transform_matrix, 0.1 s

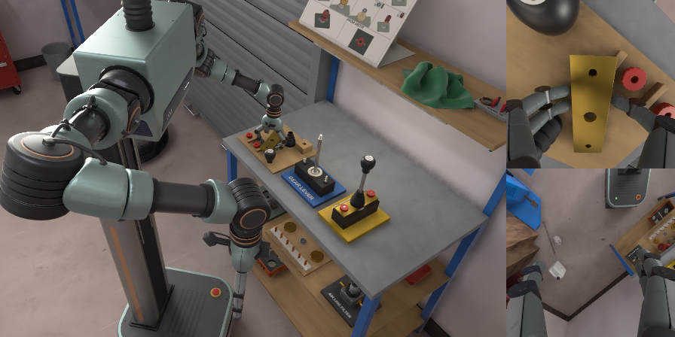R 394 -407 380, 0 0 -100, 0 100 0, 126, tips 0 -75 146, 12 74 147, -12 74 147. L 311 484 16, -3 -7 -100, -97 23 1, 55, tips 0 37 134, 12 -35 135, -12 -35 135. Base. Camera 495 -892 1152, -13 72 -68, 98 20 2
right matrix: -1.000 0.000 -0.002 0.394 0.000 1.000 0.000 -0.407 0.002 0.000 -1.000 0.380; gripper: 0.126; thumb: 0.000 -0.075 0.146; index: 0.012 0.074 0.147; middle: -0.012 0.074 0.147
left matrix: -0.226 -0.974 -0.027 0.311 -0.971 0.228 -0.075 0.484 0.079 0.009 -0.997 0.016; gripper: 0.055; thumb: 0.000 0.037 0.134; index: 0.012 -0.035 0.135; middle: -0.012 -0.035 0.135
base: 0.000 0.000 0.000

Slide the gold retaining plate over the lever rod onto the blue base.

left matrix: -0.226 -0.973 -0.039 0.310 -0.971 0.228 -0.077 0.483 0.084 0.021 -0.996 0.017; thumb: 0.000 0.036 0.135
